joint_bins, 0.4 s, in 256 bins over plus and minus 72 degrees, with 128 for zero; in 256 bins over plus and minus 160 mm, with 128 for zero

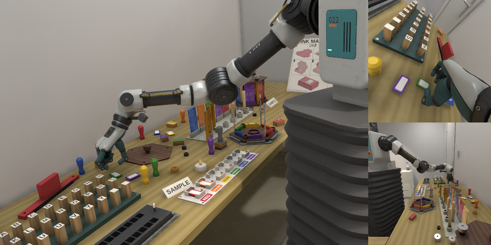R joints 32 38 56 55 -62 -41, 534 -516 30, 1 0 -100, 96 27 1, 23, tips 17 20 106, 17 73 107, 6 43 74, -10 40 66, -21 40 59. Torso joints 385. Base. Camera 767 634 546, -38 -87 -32, -90 43 -10

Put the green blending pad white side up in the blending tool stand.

128 127 125 128 130 126 60 128 128 128 128 128 128 128 128 128 128 128 128 128 128 128 128 128 128 128
